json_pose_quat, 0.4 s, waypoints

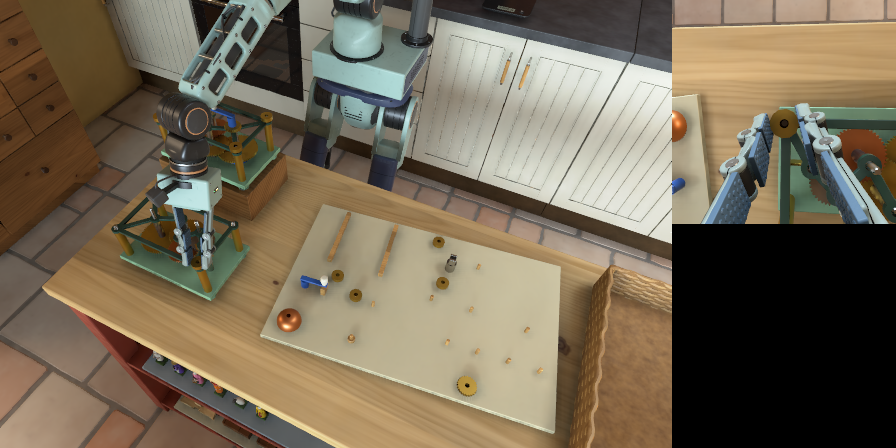R 761 -17 962, 34 9 -94, 25 -97 0, 26. Base. Camera 1120 446 1703, -58 -26 -77, -43 90 1
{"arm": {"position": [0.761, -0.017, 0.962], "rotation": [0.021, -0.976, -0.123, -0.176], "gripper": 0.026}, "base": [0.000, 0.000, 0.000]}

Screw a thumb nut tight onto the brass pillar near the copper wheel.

{"arm": {"position": [0.761, -0.012, 0.962], "rotation": [-0.052, -0.935, 0.310, -0.164], "gripper": 0.015}}
